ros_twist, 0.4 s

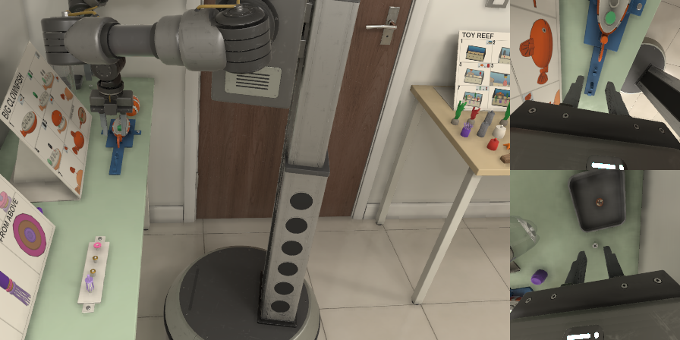R 638 -442 55, 0 0 -100, 21 -98 0, 32. L 430 -46 96, 0 0 -100, -98 -18 0, 40. Base. Camera 28 1129 892, -1 -80 -60, -99 -6 9

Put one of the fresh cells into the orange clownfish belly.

right_twist: {linear: {x: 0.001, y: -0.001, z: -0.051}, angular: {x: 0.00, y: 0.00, z: 0.00}}
right_gripper: {position: 0.032}
left_twist: {linear: {x: 0.000, y: 0.000, z: 0.000}, angular: {x: 0.00, y: 0.00, z: 0.00}}
left_gripper: {position: 0.040}
cmd_vel: {linear: {x: 0.000, y: 0.000}, angular: {z: 0.000}}
